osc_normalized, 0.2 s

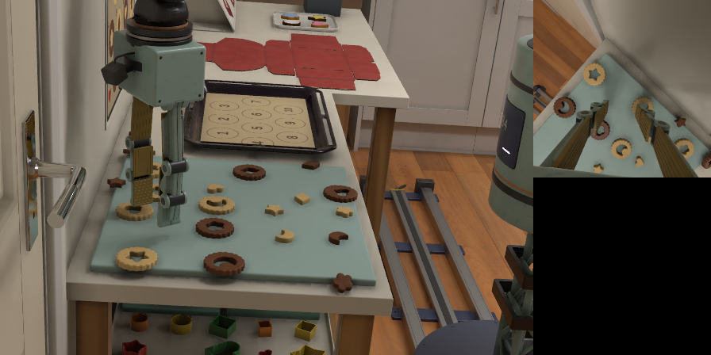R 787 457 857, 0 0 -100, 57 -82 0, 67. Camera 685 1638 1399, -4 -92 -39, -100 2 7

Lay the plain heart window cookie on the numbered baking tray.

[0.022, -0.032, 0.006, 0.012, -0.015, 0.002, 0.05]
